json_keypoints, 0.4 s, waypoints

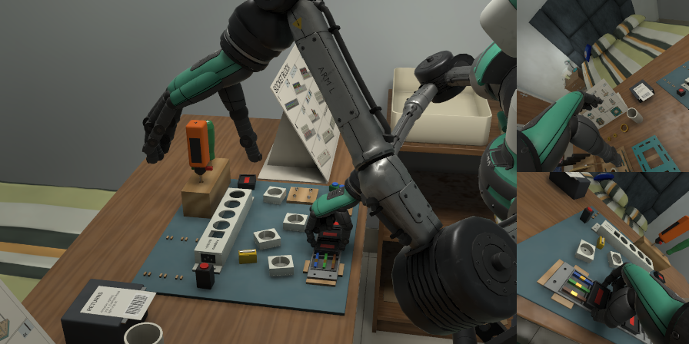R 390 -159 34, 0 0 -100, 100 -2 0, 28, tips 14 17 124, 14 75 125, 6 45 63, -10 43 56, -22 42 51. L 497 299 462, 0 -1 -100, -100 0 0, 96, tips 15 12 123, 21 -106 124, 4 -106 125, -13 -107 122, -28 -104 102. Base. Camera 286 948 775, 20 -87 -45, -98 -20 -3
{"right": {"points": [389.5, -159.2, 154.3, 366.0, -158.2, 34.2, 414.2, -159.1, 34.4], "thumb": [13.9, 16.9, 124.3], "index": [13.7, 75.5, 125.1], "middle": [6.0, 44.6, 62.9], "ring": [-10.0, 42.8, 55.6], "little": [-21.9, 41.9, 51.1]}, "left": {"points": [495.9, 299.4, 582.0, 438.5, 298.7, 461.7, 554.5, 298.8, 462.3], "thumb": [15.1, 12.0, 123.1], "index": [21.1, -105.7, 124.2], "middle": [4.0, -106.2, 125.3], "ring": [-12.5, -106.9, 121.6], "little": [-28.1, -104.4, 102.2]}, "base": [0.0, 0.0, 0.000]}

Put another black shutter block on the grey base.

{"right": {"points": [389.2, -159.0, 154.2, 365.4, -158.0, 34.1, 414.1, -158.8, 34.3], "thumb": [13.9, 15.6, 124.3], "index": [14.0, 76.6, 125.2], "middle": [6.0, 44.6, 62.8], "ring": [-10.1, 43.0, 55.1], "little": [-21.3, 41.0, 51.9]}, "left": {"points": [495.7, 299.6, 582.1, 438.3, 298.9, 461.8, 554.3, 299.0, 462.4]}, "base": [0.1, 0.0, 0.000]}
